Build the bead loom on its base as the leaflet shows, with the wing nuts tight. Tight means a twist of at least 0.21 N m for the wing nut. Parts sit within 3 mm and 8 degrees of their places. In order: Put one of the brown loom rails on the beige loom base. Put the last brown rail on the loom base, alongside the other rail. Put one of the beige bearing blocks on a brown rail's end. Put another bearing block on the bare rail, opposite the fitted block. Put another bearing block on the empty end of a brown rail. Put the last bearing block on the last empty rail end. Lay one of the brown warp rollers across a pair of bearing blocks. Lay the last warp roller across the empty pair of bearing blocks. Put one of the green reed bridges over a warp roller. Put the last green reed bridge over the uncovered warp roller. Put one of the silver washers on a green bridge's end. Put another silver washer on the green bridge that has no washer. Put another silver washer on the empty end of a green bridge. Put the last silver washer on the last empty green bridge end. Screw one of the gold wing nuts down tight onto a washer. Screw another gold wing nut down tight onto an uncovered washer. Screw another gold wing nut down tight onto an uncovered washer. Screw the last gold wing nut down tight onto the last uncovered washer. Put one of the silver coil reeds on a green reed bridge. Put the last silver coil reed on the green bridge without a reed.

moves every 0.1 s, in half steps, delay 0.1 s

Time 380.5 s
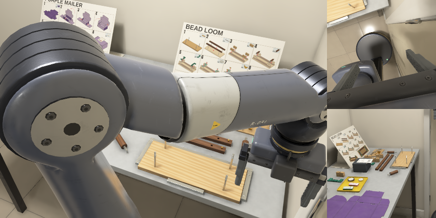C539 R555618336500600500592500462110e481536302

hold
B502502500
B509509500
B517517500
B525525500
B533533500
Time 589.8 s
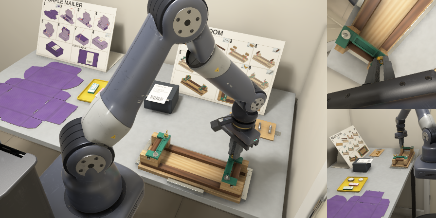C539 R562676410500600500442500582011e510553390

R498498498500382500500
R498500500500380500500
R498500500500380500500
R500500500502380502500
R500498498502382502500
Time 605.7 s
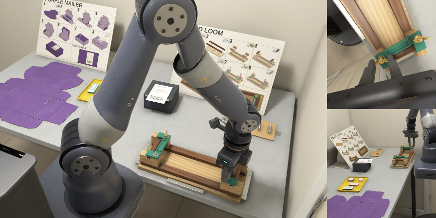C539 R553675389500600500569500572030e504548379

R500500500500618500500
R500500500500618500500
R500500500498618500500
R500500500498618500500
R500500500500618500500
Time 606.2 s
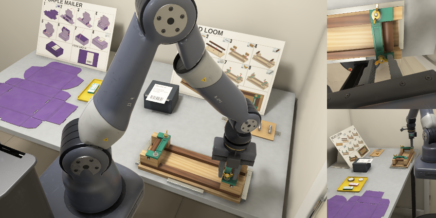C539 R553675389500600500595500469030e504548379

R502500500500618498500
R502500500500618498500
R502500500500618498500
R502500500498620498500
R502500500498620500500
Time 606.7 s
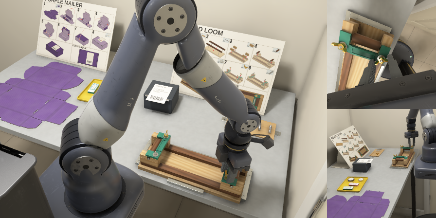C539 R553675389500600500514500401030e504548379

R502500500498618500500
R502500500498618498500
R502500500498618498500
R502500498498616498500
R502500498498618500500
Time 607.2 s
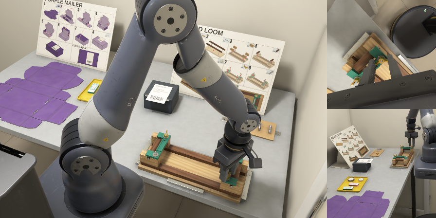C539 R553675389500600500417500444030e504548379

R502500498500620500500
R502500498500620500500
R502500498498618500500
R500500498498618500500
R500500498498618500500
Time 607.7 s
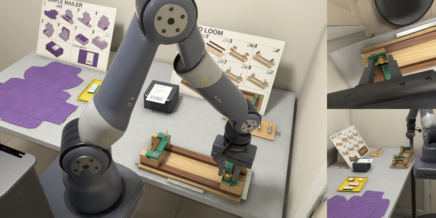C539 R553675389500600500414500551030e504548379

R500500498498610498500
R500500498498568498500
R500500498500524500500
hold
hold
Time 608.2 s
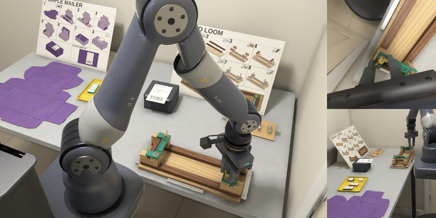C539 R553675389500600501462499592030e504548379

R500500498500452500510
R500500498500404500500
R500500500500388500500
R498498500500388500500
R498498500500388500500
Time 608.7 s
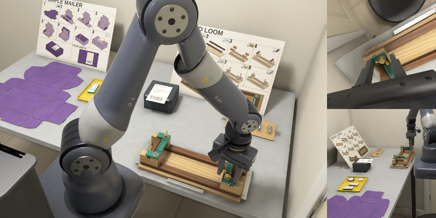C539 R553675389500600500412500548040e504548379

R500500500500388500500
R500500500502388500500
R500500500502388500500
R498500500500388500500
R498500500500388500500
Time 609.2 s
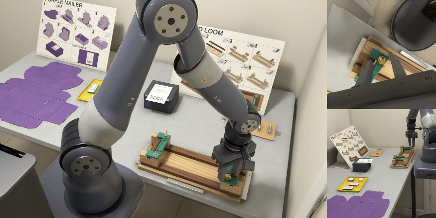C539 R553675389500600500415500447040e504548379

R498498500500388502500
R500498500500388502500
R500500500500388500500
R500500500502388500500
R500498500500388500500
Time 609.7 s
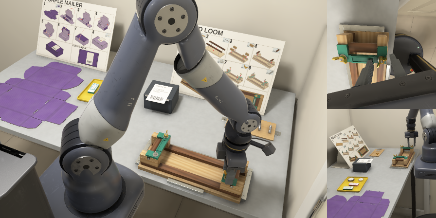C539 R553675389500600500505500400040e504548380

R500500498500386500500
R498500500500388500500
R498500500500388500500
R500498500500388500500
R500498500500388502500
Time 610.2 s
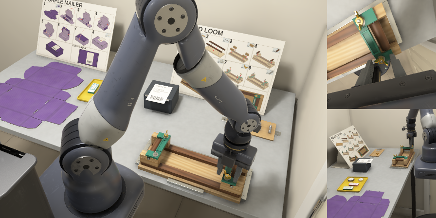C539 R553675389500600500590500457040e504548380

R500500500500388502500
R500500500502386500500
R500500500502386500500
R498500498500396500460
R498500500500436500500
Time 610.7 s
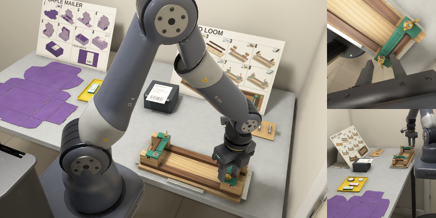C539 R553675389500600500582500557040e504548380

R500498500500478500500
hold
hold
hold
R500500500500508500500
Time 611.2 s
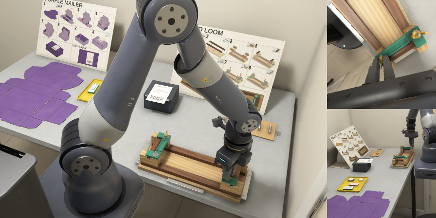C539 R553675389500600500570500572012e504548380

R500500500500548498500
R500500500500590498500
R500500500500610500500
R500500500500612500500
R500500500500612500500
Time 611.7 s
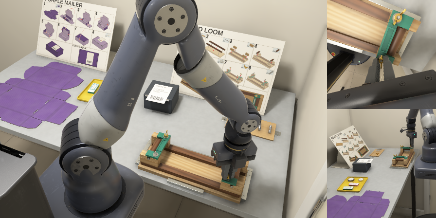C539 R553675389500600500599500513011e504548379

R500500500500614500500
R500500500498612498500
R502500500498612500500
R502500500500612500500
R502500500500612498500
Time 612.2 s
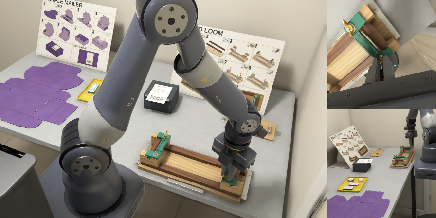C539 R553675389499600500559500419011e504548380

R502500500500612498500
R502500500500614498500
R502500500498614498500
R502500500498612498500
R502500498500612498500
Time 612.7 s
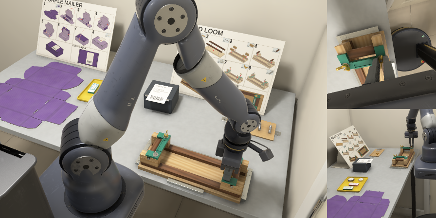C539 R553675389500600500458500409011e504548380

R502500498500612500500
R502500498498612500500
R502500498498612498500
R502500498498614498500
R502500498500614498500
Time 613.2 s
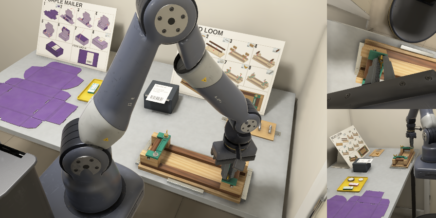C539 R553675389500600500400500493011e504548380

R500500498500612498500
R500500498498612500500
R500500498498612500500
R500500498498604500500
R500500498500566500500
